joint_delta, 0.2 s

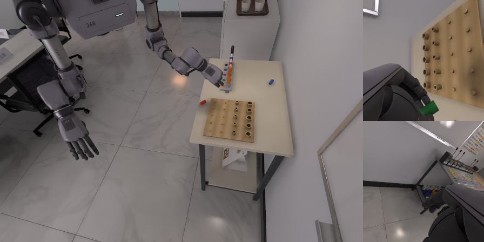R joints -11 4 136 2 -88 3, 379 -281 242, 0 0 -100, 100 0 0, 96, tips 15 -12 123, 26 105 124, 5 106 125, -16 106 122, -40 102 103. L joints -22 3 117 -34 -70 -2, 310 400 151, -20 59 -78, -98 -13 16, 13, tips 15 -33 124, 22 -62 125, 5 -60 125, -12 -42 56, -28 -39 51. Torso joints 553. Base. Camera 956 -136 849, -58 26 -77, 52 85 -10

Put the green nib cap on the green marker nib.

R500498500498500498500 L505541454380427581487t501485495i499506498m500508497r500499500l500499499 B500500500
